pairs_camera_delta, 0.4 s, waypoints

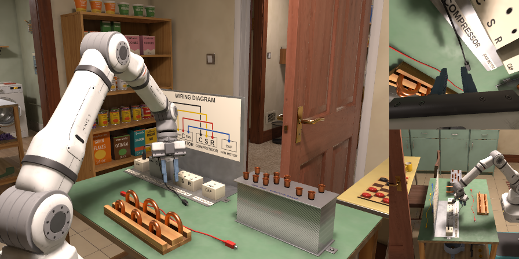R -79 162 1093, 9 98 -18, 98 -6 20, 26. Base. Camera 1296, -1 -97 -23

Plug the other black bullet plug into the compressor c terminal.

position x=+45 y=+13 z=-35 rotation rx=-15.0 ry=-14.2 rz=-8.5 | base forward=+0 left=+0 turn_left=+0.0
